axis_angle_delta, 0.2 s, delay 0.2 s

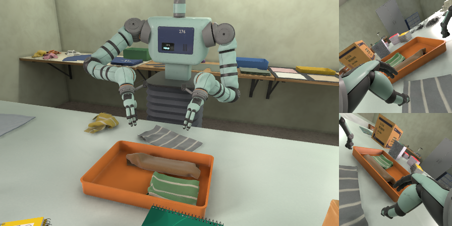R 488 -65 107, 5 26 -96, 96 24 12, 55, tips 13 6 105, 18 73 105, 3 73 105. L 457 142 107, 18 -24 -95, -98 -10 -16, 54, tips 12 -6 105, 18 -73 105, 3 -73 105. Base. Camera 1253 263 470, -90 -22 -37, -25 97 3

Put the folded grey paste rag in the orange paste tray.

right position: 0.6 2.1 0.1; rotation: 0.04 0.08 1.00 11.9; gripper: 5.5; thumb: 0.0 0.0 0.0; index: 0.0 0.0 0.0; middle: 0.0 0.0 0.0
left position: -3.4 -0.7 0.0; rotation: -0.04 0.27 0.96 12.3; gripper: 5.5; thumb: 0.0 0.0 0.0; index: 0.0 0.0 0.0; middle: 0.0 0.0 0.0
base: 0.0 0.0 0.0
